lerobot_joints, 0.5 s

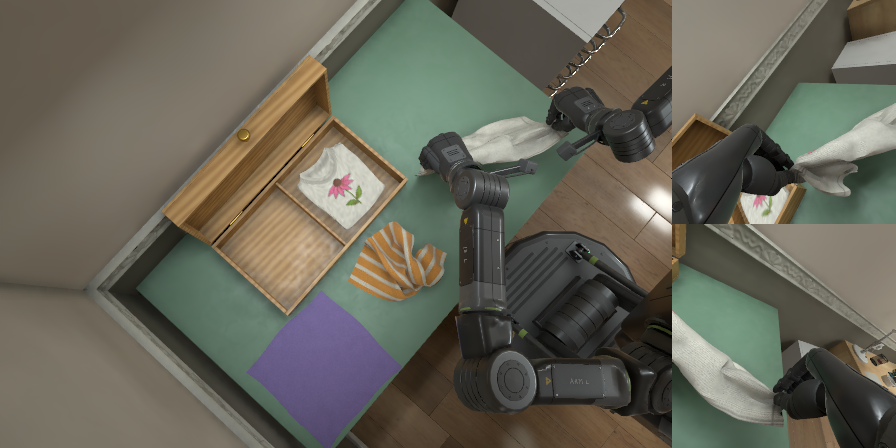R joints 110 25 -92 115 67 -102 108, 471 -70 954, 0 -1 -100, 92 -38 1, 0, tips 15 40 125, 22 51 126, 4 48 126, -12 47 121, -28 49 109. L joints 130 43 -119 99 94 -48 31, 568 166 981, 0 -1 -100, -91 42 0, 0, tips 14 -37 125, 21 -53 126, 2 -51 126, -12 -47 122, -28 -49 109. Torso joints 212. Base. Camera 506 540 2115, 11 -11 -99, -70 -72 0
{"right_j1.pos": 109.7, "right_j2.pos": 25.3, "right_j3.pos": -91.6, "right_j4.pos": 114.9, "right_j5.pos": 66.8, "right_j6.pos": -102.2, "right_j7.pos": 108.2, "right_grip.pos": 0, "right_thumb_x.pos": 15.4, "right_thumb_y.pos": 40.2, "right_thumb_z.pos": 124.7, "right_index_x.pos": 22.0, "right_index_y.pos": 51.4, "right_index_z.pos": 126.0, "right_middle_x.pos": 3.8, "right_middle_y.pos": 48.4, "right_middle_z.pos": 125.6, "right_ring_x.pos": -12.4, "right_ring_y.pos": 47.3, "right_ring_z.pos": 121.4, "right_little_x.pos": -27.9, "right_little_y.pos": 49.2, "right_little_z.pos": 109.5, "left_j1.pos": 129.8, "left_j2.pos": 43.2, "left_j3.pos": -119.2, "left_j4.pos": 98.7, "left_j5.pos": 94.1, "left_j6.pos": -48.0, "left_j7.pos": 31.4, "left_grip.pos": 0, "left_thumb_x.pos": 14.2, "left_thumb_y.pos": -37.4, "left_thumb_z.pos": 125.5, "left_index_x.pos": 21.4, "left_index_y.pos": -52.5, "left_index_z.pos": 126.3, "left_middle_x.pos": 2.5, "left_middle_y.pos": -51.1, "left_middle_z.pos": 126.0, "left_ring_x.pos": -12.5, "left_ring_y.pos": -47.0, "left_ring_z.pos": 121.5, "left_little_x.pos": -28.0, "left_little_y.pos": -49.0, "left_little_z.pos": 109.3, "t1.pos": 211.6, "forward.pos": 0.0, "left.pos": 0.0, "turn_left.pos": 0.0}

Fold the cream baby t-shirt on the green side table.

{"right_j1.pos": 118.7, "right_j2.pos": 31.3, "right_j3.pos": -90.2, "right_j4.pos": 117.2, "right_j5.pos": 75.8, "right_j6.pos": -101.5, "right_j7.pos": 103.0, "right_grip.pos": 0, "right_thumb_x.pos": 20.4, "right_thumb_y.pos": 77.1, "right_thumb_z.pos": 104.7, "right_index_x.pos": 18.3, "right_index_y.pos": 28.3, "right_index_z.pos": 114.8, "right_middle_x.pos": 4.9, "right_middle_y.pos": 37.9, "right_middle_z.pos": 119.9, "right_ring_x.pos": -12.4, "right_ring_y.pos": 47.2, "right_ring_z.pos": 121.4, "right_little_x.pos": -27.8, "right_little_y.pos": 49.1, "right_little_z.pos": 109.5, "left_j1.pos": 134.1, "left_j2.pos": 42.0, "left_j3.pos": -117.6, "left_j4.pos": 98.6, "left_j5.pos": 96.9, "left_j6.pos": -52.9, "left_j7.pos": 33.8, "left_grip.pos": 0, "left_thumb_x.pos": 19.7, "left_thumb_y.pos": -78.3, "left_thumb_z.pos": 104.4, "left_index_x.pos": 18.7, "left_index_y.pos": -28.9, "left_index_z.pos": 115.4, "left_middle_x.pos": 4.8, "left_middle_y.pos": -39.5, "left_middle_z.pos": 119.9, "left_ring_x.pos": -12.4, "left_ring_y.pos": -47.2, "left_ring_z.pos": 121.1, "left_little_x.pos": -27.8, "left_little_y.pos": -49.5, "left_little_z.pos": 109.3, "t1.pos": 212.3, "forward.pos": 0.1, "left.pos": 0.2, "turn_left.pos": 0.0}
